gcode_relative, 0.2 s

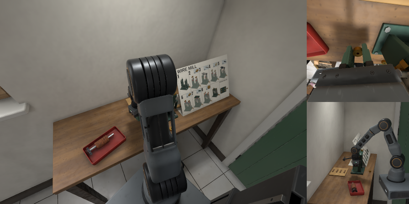R 385 -170 838, 0 0 -100, -3 -100 0, 23. Base. Head -45 46. Camera -3 109 1443, 49 -49 -72, -71 -70 0

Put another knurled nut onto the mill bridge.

G91 G1 X-1.6 Y-3.4 Z44.1 A0.0 B-0.1 C18.7 S0.0
